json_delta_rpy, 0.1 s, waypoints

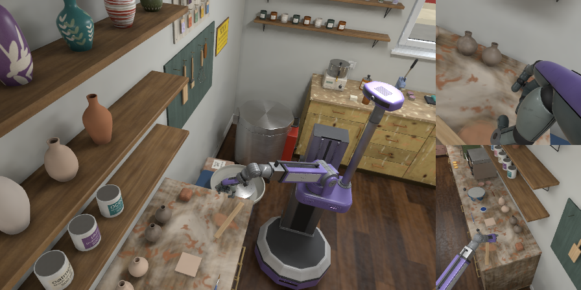R 437 -542 1060, 36 -10 -93, 0 -99 11, 23, tips 17 19 106, 17 77 105, 7 37 87, -9 32 78, -18 32 70. Camera 1515 -325 2318, -75 -19 -63, -29 96 6

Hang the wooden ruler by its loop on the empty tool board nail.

{"arm": {"position": {"x": 3.8, "y": 22.1, "z": -50.0}, "rotation": {"roll": 3.7, "pitch": 5.2, "yaw": -7.3}, "thumb": {"thumb_x": -0.1, "thumb_y": -0.5, "thumb_z": 0.0}, "index": {"index_x": -0.1, "index_y": 0.3, "index_z": 0.0}, "middle": {"middle_x": 0.0, "middle_y": 0.0, "middle_z": 0.1}, "ring": {"ring_x": 0.0, "ring_y": -0.2, "ring_z": -0.6}, "little": {"little_x": 0.8, "little_y": 0.8, "little_z": 0.1}}}
